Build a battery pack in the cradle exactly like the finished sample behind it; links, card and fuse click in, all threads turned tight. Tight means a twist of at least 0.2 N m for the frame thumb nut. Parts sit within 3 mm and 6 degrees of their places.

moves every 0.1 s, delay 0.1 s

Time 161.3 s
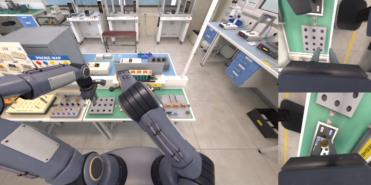C551 R475654358500600500478500598023e494562290 L428632341500600500500500400030e415540271 E500550

R501500499500559499500
R501500499500555500500
R501500499500537500500
hold
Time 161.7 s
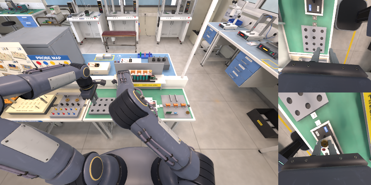C551 R475654358500600500548500588023e489566287 L429632341500600500500500400030e415540271 E500550

hold
R501500499500500500500
hold
R501500499500500500511
hold
R501500499500501500500
hold
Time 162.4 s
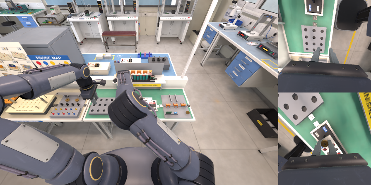C551 R475654358500600500550500587027e489566287 L429632341500600500500500400030e415540271 E500550

R501499500500496500500
R501499499500476500500
R501499499500454500500e510493506
R501499499500442500500
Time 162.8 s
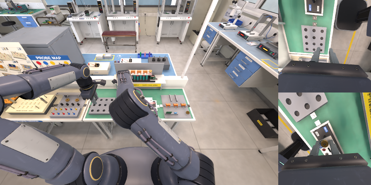C551 R475655358500600499532501595034e490565288 L429632341500600500500500400030e415540271 E500550

R500499500500439501500
R501499499500440501500
R501499499500440501500
R501499499500441500500e514494509
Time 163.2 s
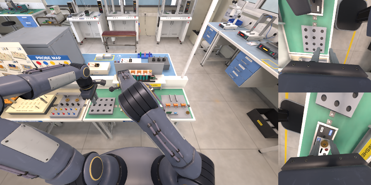C551 R475655358500600499449501586034e496561291 L429632341500600500500500400030e415540271 E500550

R501499499500441500500
R501499499500440500500
R501499499500439500500
R501499499500440501500
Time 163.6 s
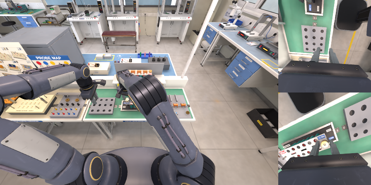C551 R475655358501600499400501508034e505558296 L429632341500600500500500400030e415540271 E500550

R501499499500441501500
R501499499500440500500e515499511
R501499499500440500500
R501500499500440500500
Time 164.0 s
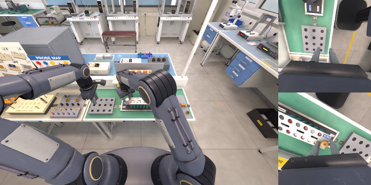C551 R475654358500600499427500432034e511557301 L429632341500600500500500400030e415540271 E500550

R501499499500439501500
R501499499500440500500
R501499499500441500500
R501500499500441500500e513503510
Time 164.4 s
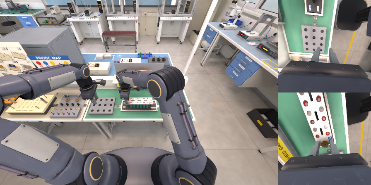C551 R475654358501600500492500400034e517557305 L428632341500600500500500400030e415540271 E500550

R501499499500440501500
R501499499500440501500
R501499499500440500500
R501500499500440500500
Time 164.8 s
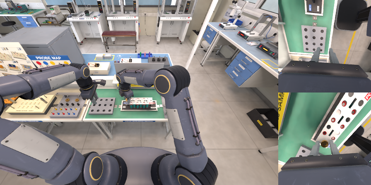C551 R475654358500600499569500428034e523558309 L428632341500600500500500400030e415540271 E500550

R500500499500440500500
R501499499500439501500
R501499499500444501466e511506508
R501499499500464500500
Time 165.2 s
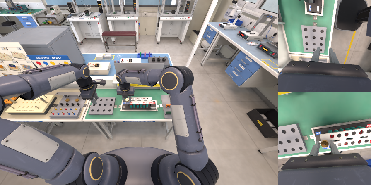C551 R475654358500600499599500514034e530562314 L428632341500600500500500400030e415540271 E500550

R501500499500485500500
hold
R501499499500504500500
R500499499500524500500
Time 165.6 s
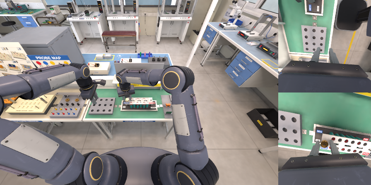C551 R475654358500600499596500526034e530562315 L428632341500600500500500400030e415540271 E500550

R500499499500546500500
R501499499501558500500
R501499499501559500500
R501499499500559500500
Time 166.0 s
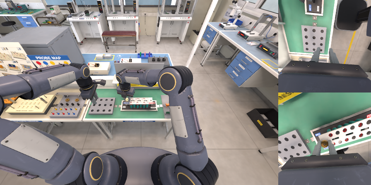C551 R475654358500600500589500455023e526559311 L428632341500600500500500400030e415540271 E500550

R501499499500560500500
R501499499500561499500
R501499499500561499500e481496488
R501499499500560499500
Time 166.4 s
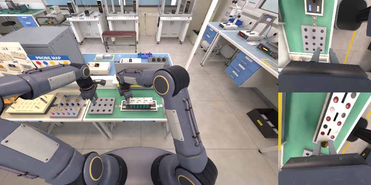C551 R475655358500600500526500403023e520558307 L428632341500600500500500400030e415540271 E500550

R501499499500560500500
R501499499500559500500
R501499499500560500500
R501499499500559500500
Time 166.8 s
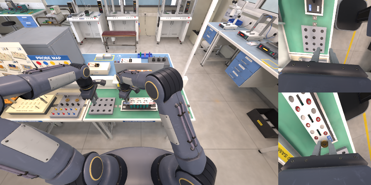C551 R475655358500600500454500411023e515557303 L428632341500600500500500400030e415540271 E500550

R501499499500560499500e479503488
R501499499500560499500
R501499499500560500500
R501500499500560500500
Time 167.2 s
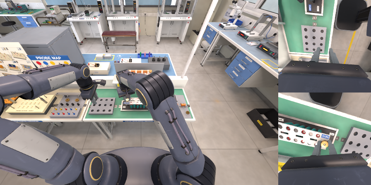C551 R475655358500600500401500486023e506558297 L428632341500600500500500400030e415540271 E500550

R501500499500560500500
R501500499500559500500
R501500499500560499500e480509489
R501500499500561499500
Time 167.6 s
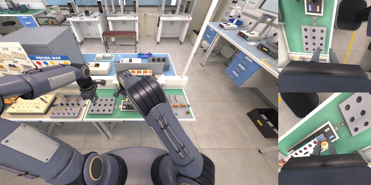C551 R475655358500600500424500566023e500560293 L428632341500600500500500400030e415540271 E500550

R501500499500559499500
R501500499500560500500
R501500499500559500500e482512491
R502500499500561499500
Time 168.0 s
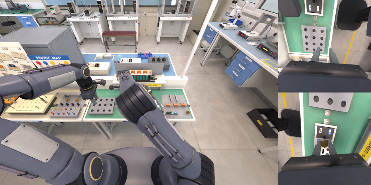C551 R475655358500600500497500600023e493563289 L429632341500600500500500400030e415540271 E500550

R501500499500557499500
R501500499500537500500
R501500499500516500500
hold
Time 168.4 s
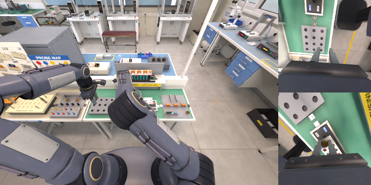C551 R475655358500600500549500587023e489566287 L429632341500600500500500400030e415540271 E500550

hold
R501500499500500500511
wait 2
R501500499500496500500
R501499499500476500500
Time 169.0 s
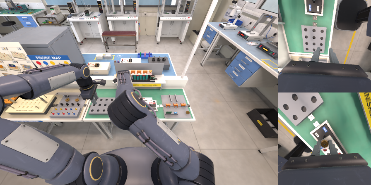C551 R475655358500600499549501587034e489566287 L429632341500600500500500400030e415540271 E500550

R502498499500455500500
R502499500500443500500e513491508
R501499499500439500500
R500499499500441500500
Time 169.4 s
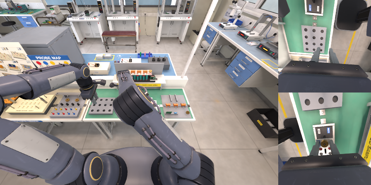C551 R475655358501600499479501598034e494563290 L429632341500600500500500400030e415540271 E500550

R501499499500440501500
R501499499500441501500
R501499499500440501500e516494510
R501499499500439500500
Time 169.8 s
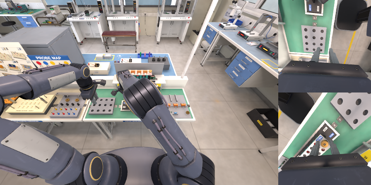C551 R475655358500600500413500549034e501559294 L429632341500600500500500400030e415540271 E500550

R501500499500440500500
R501499499500440500500
R501499499500441500500
R501499499500441500500
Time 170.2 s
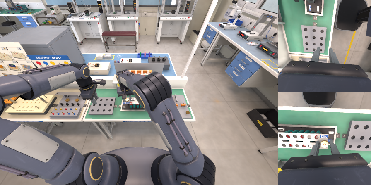C551 R475655358500600500406500467034e508557299 L429632341500600500500500400030e415540271 E500550

R501499499500441501500
R501499499500441500500e515500511
R501499499500440500500
R500499499500441500500
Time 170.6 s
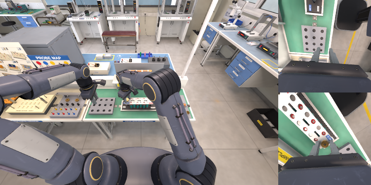C551 R475655358500600500453500412034e513557302 L428632341500600500500500400030e415540271 E500550

R501500499500441501500
R501500499500439500500e514503511
R502499499500439500500
R501499499500441500500
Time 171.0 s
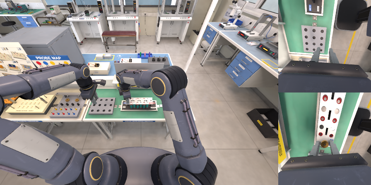C551 R475655358500600500535500406034e520558307 L428632341500600500500500400030e415540271 E500550

R501499499500441501500
R501499499500440501500
R501499499500439500500
R501500499500439500500
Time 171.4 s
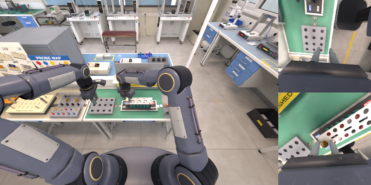C551 R475655358500600500597500474034e528560313 L428632341500600500500500400030e415540271 E500550

R500500499500445500466e509507508
R501499499500464501500
R501499499500485500500
hold
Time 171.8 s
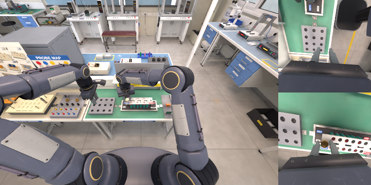C551 R475655358500600500597500526026e530562315 L428632341500600500500500400030e415540271 E500550

R501499499500504500500
R501500499500524500500
R501500499500546500500
R501500499500558500500
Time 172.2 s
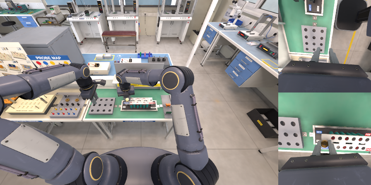C551 R475655358500600499600500506023e530562314 L428632341500600500500500400030e415540271 E500550

R501500499500560500500
R501500499500559500500
R501500499500560499500
R501500499500560499500e481495488
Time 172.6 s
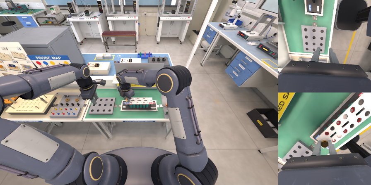C551 R475655358500600499563500422023e524559309 L428632341500600500500500400030e415540271 E500550

R501500499500560499500
R501500499500559499500
R501500499500559499500
R501500499500559500500
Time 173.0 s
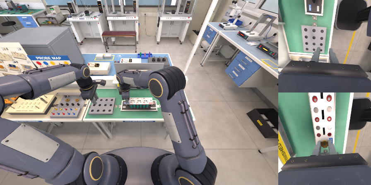C551 R475655358500600500483500401023e517557305 L428632341500600500500500400030e415540271 E500550

R501500499500559500500
R501500499500560500500
R501500499500559499500e480503488
R501500499500560499500
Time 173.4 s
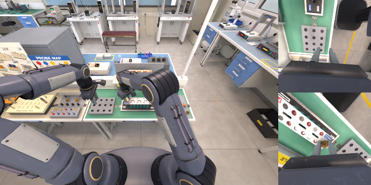C551 R475655358500600500415500447023e510557300 L428632341500600500500500400030e415540271 E500550

R501500499500560500500
R501500499500560500500
R501500499500560500500
R501500499500561500500e479508488
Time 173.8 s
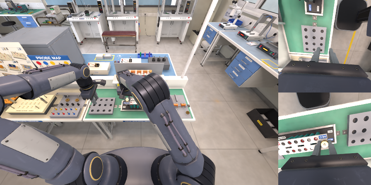C551 R475655358500600499401500517023e505558297 L428632341500600500500500400030e415540271 E500550

R501500499500561499500
R501500499500560499500
R501500499500560499500
R501500499500560500500
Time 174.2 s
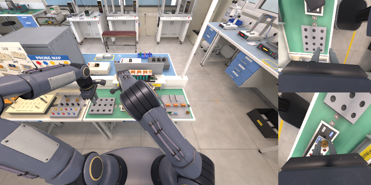C551 R475655358500600499457500590023e496562291 L429632341500600500500500400030e415540271 E500550

R501500499500560500500
R501500499500560499500
R501500499500556499500
R501500499500537500500e488510495
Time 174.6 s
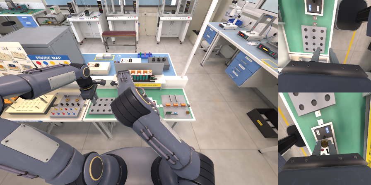C551 R475655358500600499537500593023e490565288 L429632341500600500500500400030e415540271 E500550

R501500499500516500500
hold
hold
R501500499500500500511
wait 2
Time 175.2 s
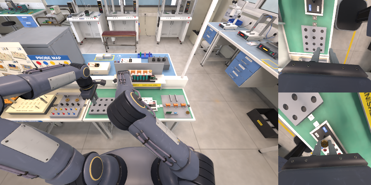C551 R475655358500600500550500586023e488567287 L429632341500600500500500400030e415540271 E500550

R501500499500496500500
R501500499500476500500
R501499499500454500500
R501499499500442500500
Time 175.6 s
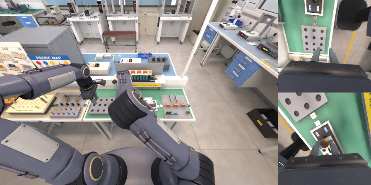C551 R475655358500600499522501598034e491565288 L429632341500600500500500400030e415540271 E500550

R501499499500440500500
R501499499500440501500
R501499499500440501500e515492509
R502499499500440500500
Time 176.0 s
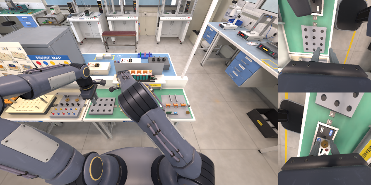C551 R475655358500600499440500580034e497561292 L429632341500600500500500400030e415540271 E500550

R501499499500441500500
R501499499500440500500
R501499500500440501500
R501499499500440501500
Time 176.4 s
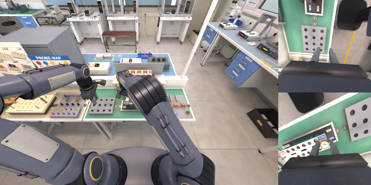C551 R475655358500600500400500509034e505558296 L429632341500600500500500400030e415540271 E500550

R501499499500441500500
R501499499500441500500e514499510
R500499499500441500500
R501500499500439500500
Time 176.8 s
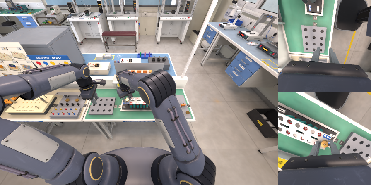C551 R475655358500600500421500439034e510557300 L429632341500600500500500400030e415540271 E500550

R501499499500441500500
R501499499500441500500
R501499499500440501500
R501500499500440501500
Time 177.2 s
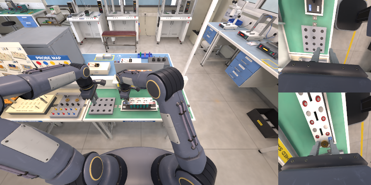C551 R475655358500600500503500400034e518558306 L428632341500600500500500400030e415540271 E500550

R501499499500440500500e514504511
R501499499500439500500
R501499499500439500500
R501499499500441501500
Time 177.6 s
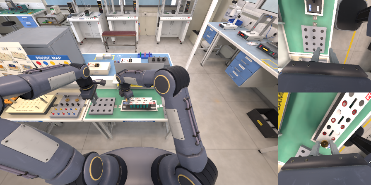C551 R475655358500600499577499437034e525559310 L428632341500600500500500400030e415540271 E500550

R501499499500441501500
R501500499500441500500e511506509
R501500499500445500466
R500499499500463500500
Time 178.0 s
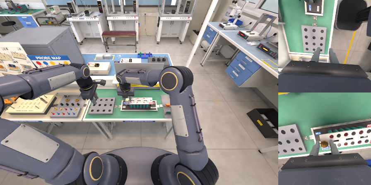C551 R475655358501600499600500504034e529561314 L428632341500600500500500400030e415540271 E500550

R501499499500485501500
hold
R501500499500505500500
R501500498500525500500
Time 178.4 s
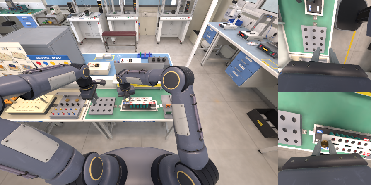C551 R475655358500600499597500525023e530562315 L428632341500600500500500400030e415540271 E500550

R501500498500547500500
R501500498500560500500
R501500499500563500500
R501500499500561499500
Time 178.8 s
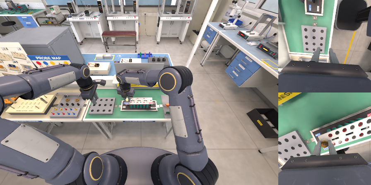C551 R475655358500600499588500453023e526560312 L428632341500600500500500400030e415540271 E500550

R501500499500562499500e482495488
R501500499500561499500
R501500499500562499500
R501500499500562499500
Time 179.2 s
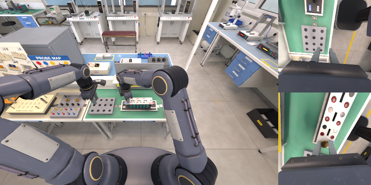C551 R475655358500600500520500402023e520558307 L428632341500600500500500400030e415540271 E500550

R501500499500558500500
R500500499500538500500
R500500499500515500500
hold
